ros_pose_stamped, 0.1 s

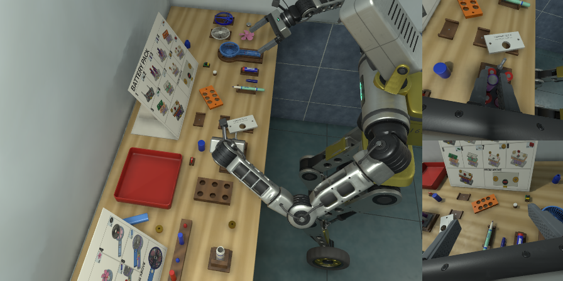R 458 -299 231, 76 30 -57, 37 -93 0, 110. L 504 103 112, 1 -72 -69, -100 -1 0, 17. Base. Camera 428 859 1224, 10 -55 -83, -99 -17 -1
right_pose: {position: {x: 0.4584, y: -0.2994, z: 0.2306}, orientation: {x: -0.870, y: -0.170, z: -0.454, w: 0.086}}
right_gripper: {position: 0.1100}
left_pose: {position: {x: 0.5040, y: 0.1029, z: 0.1117}, orientation: {x: 0.654, y: -0.647, z: 0.277, w: 0.275}}
left_gripper: {position: 0.0169}
base: {forward: 0.0000, left: 0.0000, turn_left: 0.000}

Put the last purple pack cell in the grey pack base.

right_pose: {position: {x: 0.4585, y: -0.2996, z: 0.2307}, orientation: {x: -0.870, y: -0.170, z: -0.455, w: 0.086}}
left_pose: {position: {x: 0.5041, y: 0.1029, z: 0.1017}, orientation: {x: 0.652, y: -0.650, z: 0.276, w: 0.277}}
left_gripper: {position: 0.0089}
base: {forward: -0.0001, left: 0.0000, turn_left: 0.000}
